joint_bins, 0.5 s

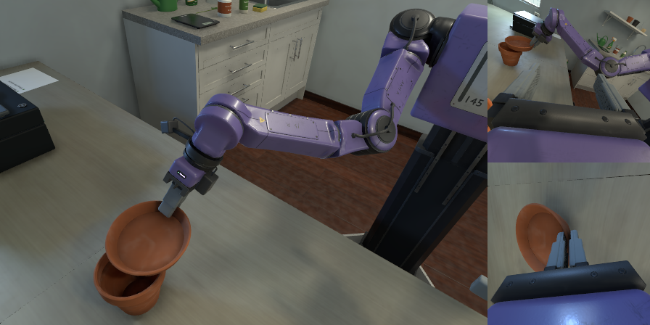R joints 56 -11 -134 69 -69 91 14, 681 -455 172, 41 -28 -87, -90 -26 -35, 10. L joints 111 28 42 78 62 -77 93, 560 15 327, -13 -99 -7, -97 11 23, 94. Torso joints 759. Camera 922 -130 619, -64 -43 -64, -60 79 7

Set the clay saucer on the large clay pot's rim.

157 136 162 77 104 92 157 0 128 128 128 128 128 128 128 255 128
